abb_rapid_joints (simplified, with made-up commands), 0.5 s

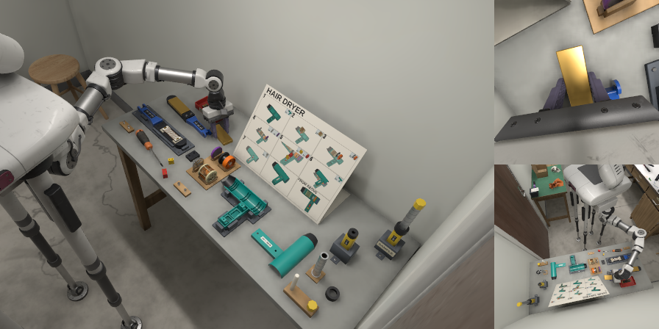R joints -21 99 96 84 70 78 56, 760 -255 17, -10 -20 -97, -89 45 0, 44. Torso joints 508. Base. Camera -140 -793 1021, 60 27 -75, 48 -87 7
MoveAbsJ [-20.6,98.8,95.8,83.9,70.0,77.8,55.9], v10, fine, tool0;
g_MoveTo 43.6;
Set_torso [507.6];
Set_base [0.0,0.0,0.0];

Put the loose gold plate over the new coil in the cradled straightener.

MoveAbsJ [-21.0,100.7,93.9,83.9,68.3,79.9,55.8], v60, fine, tool0;
g_MoveTo 38.6;
Set_base [0.0,-0.1,0.0];
